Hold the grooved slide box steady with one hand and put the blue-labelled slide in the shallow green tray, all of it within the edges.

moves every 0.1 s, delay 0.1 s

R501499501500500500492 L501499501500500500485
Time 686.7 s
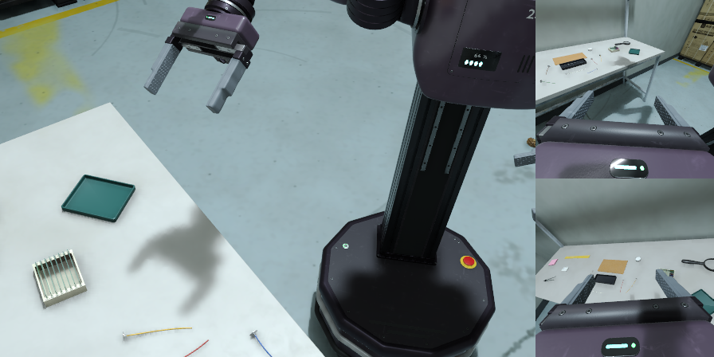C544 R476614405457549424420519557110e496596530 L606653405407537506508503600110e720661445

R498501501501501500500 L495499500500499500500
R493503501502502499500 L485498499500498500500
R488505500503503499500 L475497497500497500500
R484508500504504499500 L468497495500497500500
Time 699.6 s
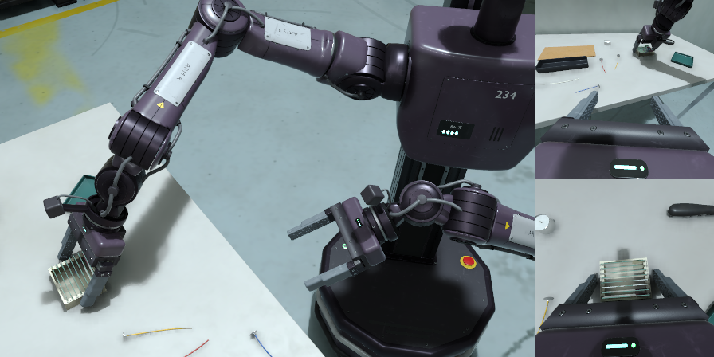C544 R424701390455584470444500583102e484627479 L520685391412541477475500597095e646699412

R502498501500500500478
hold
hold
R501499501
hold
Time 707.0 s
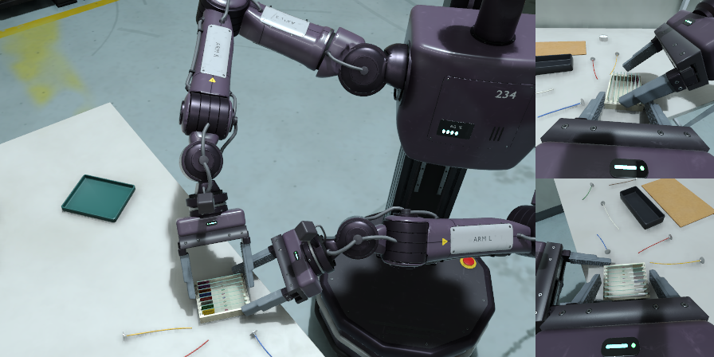C544 R489696382517571432403500475087e484633505 L495699384412541477475500597069e630691414

R501499501500500500497
R501499501
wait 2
R501499501499500500497
hold
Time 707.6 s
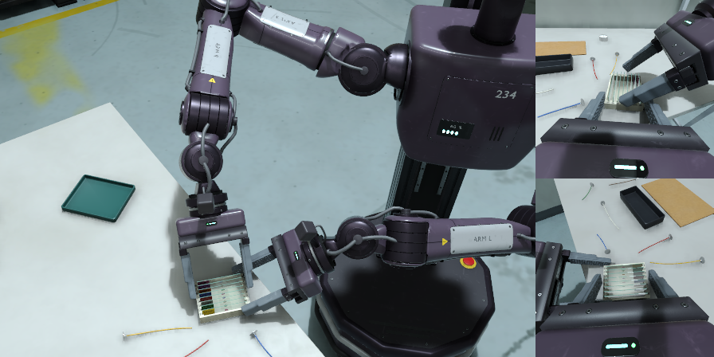C544 R488696382517571432403500475084e484634505 L495699384412541477475500597069e630691414

R501499501500500500497
hold
R501499501500500500497
hold
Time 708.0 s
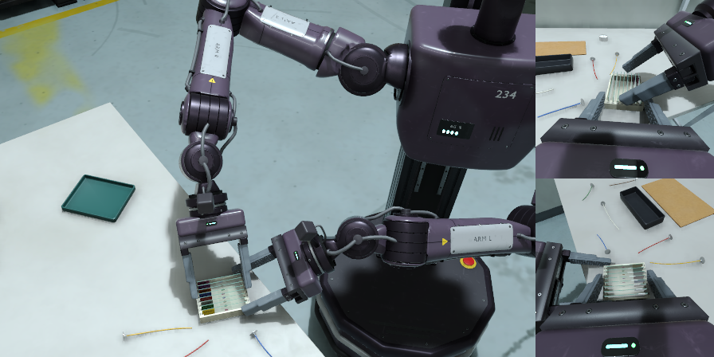C544 R488696382518571432403500475078e484634505 L495699384412541477475500597069e630691414

R501498501500500500497
hold
hold
hold
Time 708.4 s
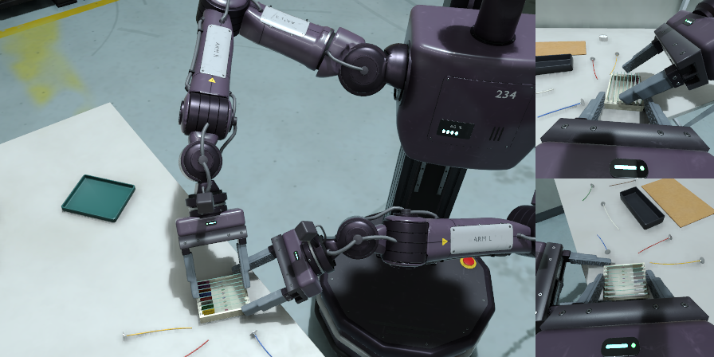C544 R488696382518571432403500475074e484634505 L495699384412541477475500597069e630691414

R501496501
R501493501
R501489501
R501486501
R501484501
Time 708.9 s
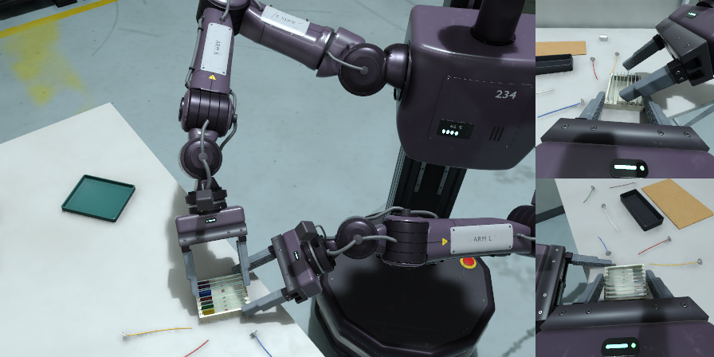C544 R488693382518571432403500475074e484633505 L495699384412541477475500597069e630691414

R501483501
R501489501
R502496501
hold
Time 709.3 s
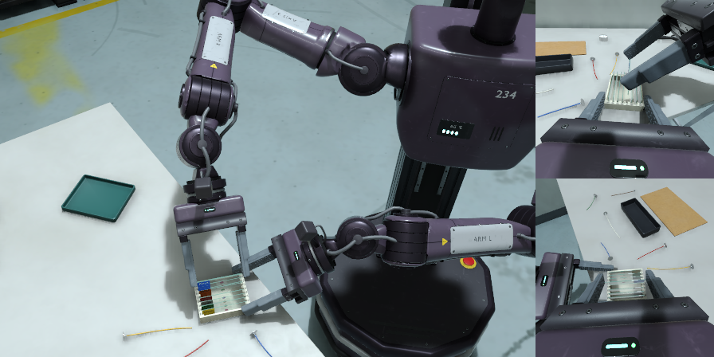C544 R488687382518571431403500475074e485632505 L495699384412541477475500597069e630691414

R501499501
R500498502
R494496508
R487494515500501500500
R480493522499504500500
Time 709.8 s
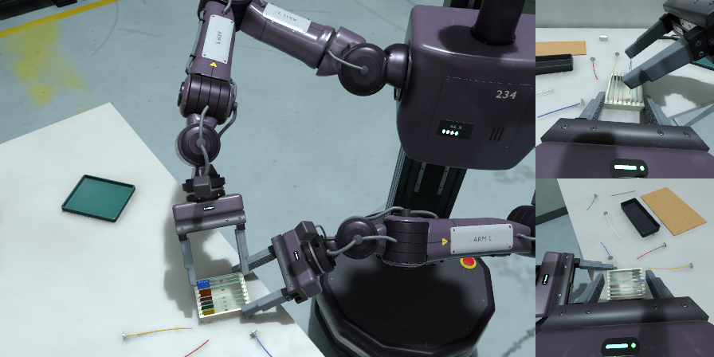C544 R486686384518571432403500475074e487630508 L495699384412541477475500597069e630691414

R474494527498506501500
R469495532498508501500
R466495535498509500500
R465496536498509500500
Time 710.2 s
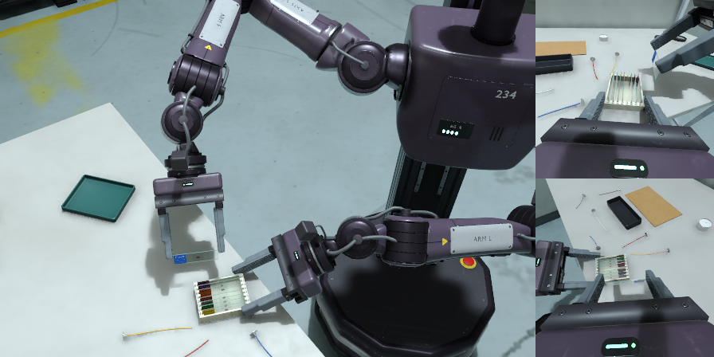C544 R475684394511569429401499484074e492625517 L495699384412541477475500597069e630691414

R464497536499509500500
R464498536499509500500
R464499536498509500500
R464499536498508500500
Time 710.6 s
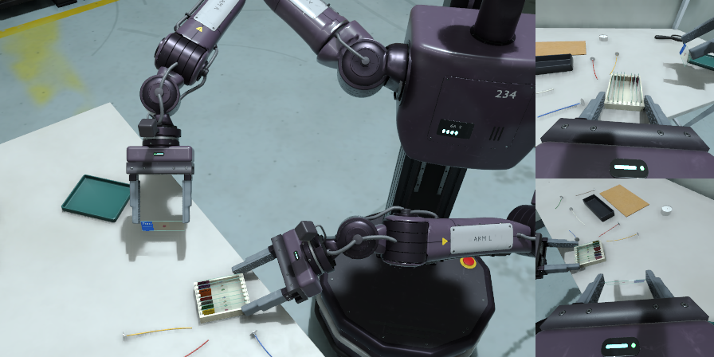C544 R459683410501568426400499498074e500623527 L495699384412541477475500597069e630691414

R464500536498509501500e507505511
R465501536498509501500
R465502535498509500500
R468503532499508500500
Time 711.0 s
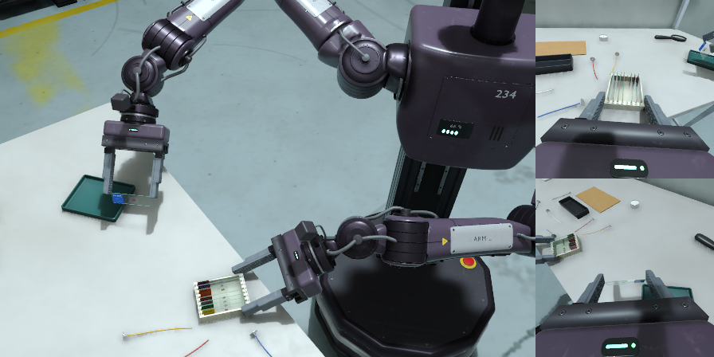C544 R440684428490565424401499513074e505624534 L495699384412541477475500597069e630691414

R472503529499507500500
R477504524499506500500
R482505520499505501500
R487505514499503501500
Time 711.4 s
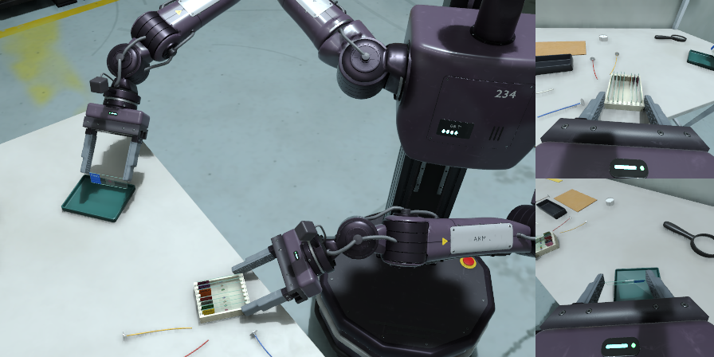C544 R429686439483564425402500522074e505625535 L495699384412541477475500597069e630691414

R492503509
R497502505500501500500
R499500503
R500499502
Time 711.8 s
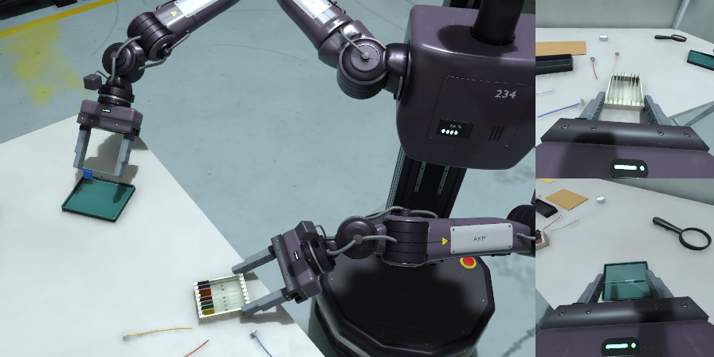C544 R425688443480563425403500525074e505626536 L495699384412541477475500597069e630691414

hold
hold
hold
R499500493
R497503486
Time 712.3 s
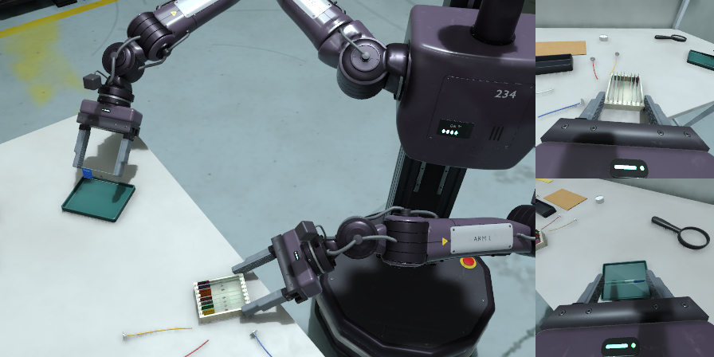C544 R424688443480563425403499526074e504627535 L495699384412541477475500597069e630691414

R497508482
R497512483
R498512489500500500500
R500510497
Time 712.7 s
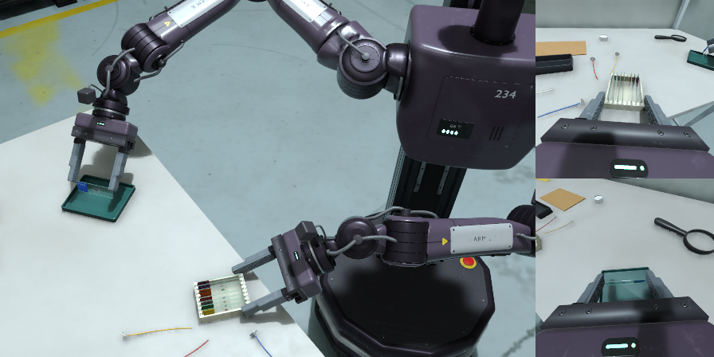C544 R422692436480563425403500525074e500628532 L495699384412541477475500597069e630691414

R502506504
R503504507
R504503509
R504505510
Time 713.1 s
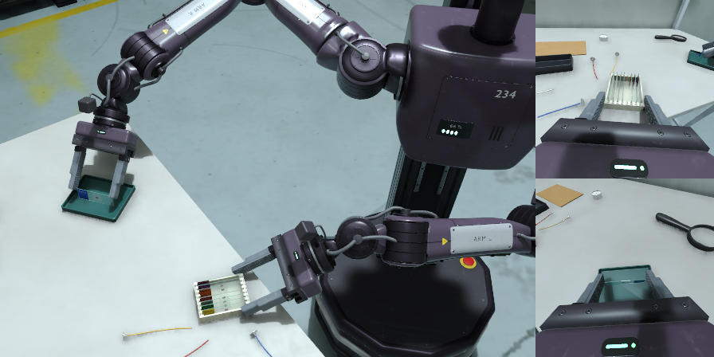C544 R423695436480563425403500525075e500629532 L495699384412541477475500597069e630691414

R503507508
R502508506
R502509505
R502508503
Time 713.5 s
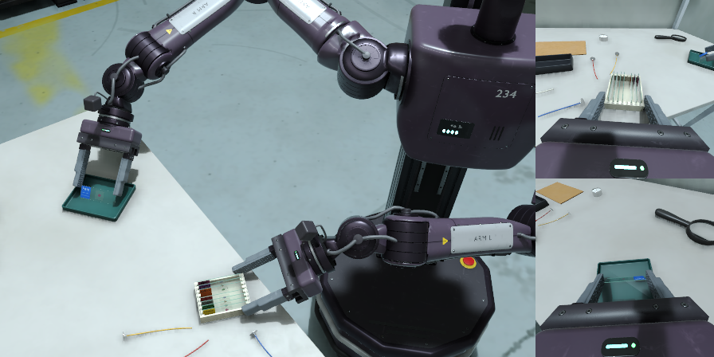C544 R423698440480563425403499525075e501630533 L495699384412541477475500597069e630691414

R502506502
R501504501
R501503500
hold
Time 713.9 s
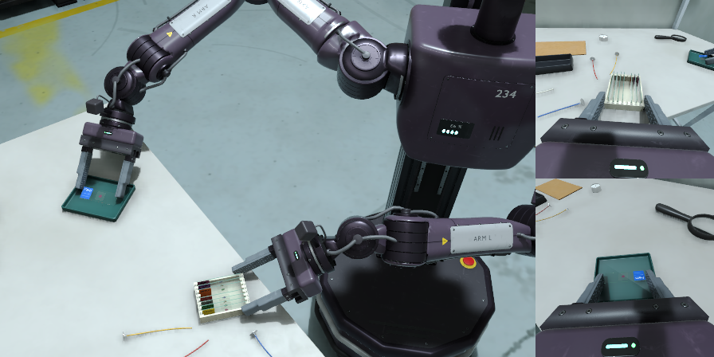C544 R424700440480563425403500525075e501630533 L495699384412541477475500597069e630691414

hold
hold
R502500500500500499506
hold
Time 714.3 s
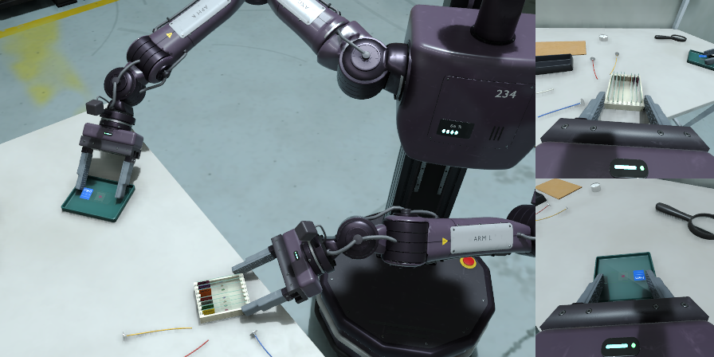C544 R423700440480563425403500525074e501630533 L495699384412541477475500597069e630691414

hold
R501500500
R502497500 L501499501500500500521
R503490499e500501500
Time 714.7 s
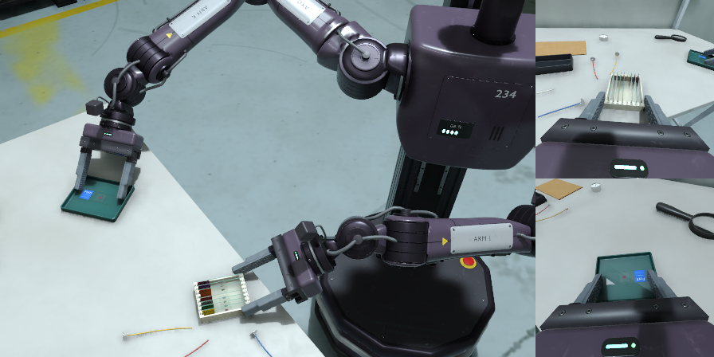C544 R424700440480563425403500525080e501630533 L495699384412541477475500597069e630691414

R507484494
R513481489
R519481484501498500521
R525483479503496500500
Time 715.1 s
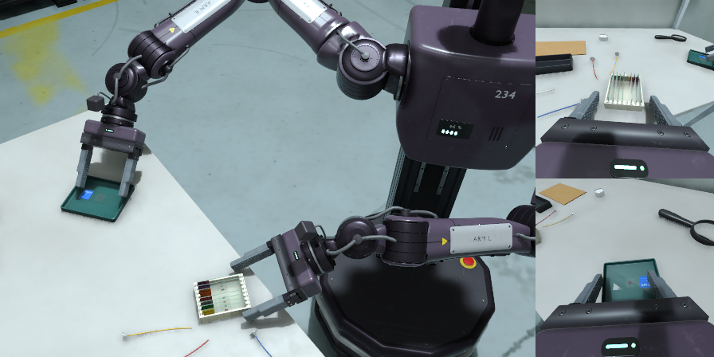C544 R426695437480563425403500525080e502629534 L495699384412541477475500597090e630692414

R529486474504494500500 L502495501
R532488471505492500500 L503488501
R534490470505491500500 L508481502
R535492471505491500500 L514477504
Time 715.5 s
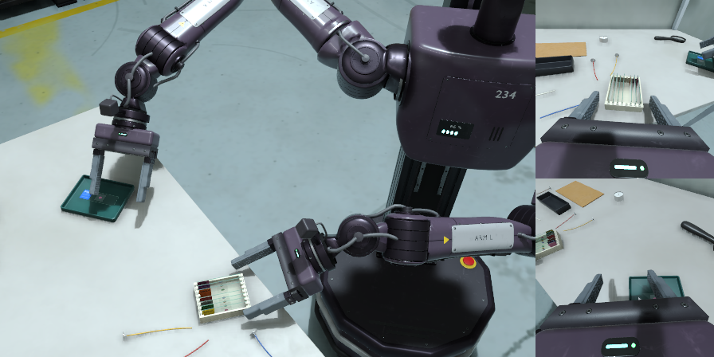C544 R439689426487568427401499517080e502624531 L496697384412541477475500597090e630691414

R535493471505492500500e489498485 L523475506
R535494471505492500500 L532476509
R535495470505491500500 L538479510
R535497470505491500500 L541483511
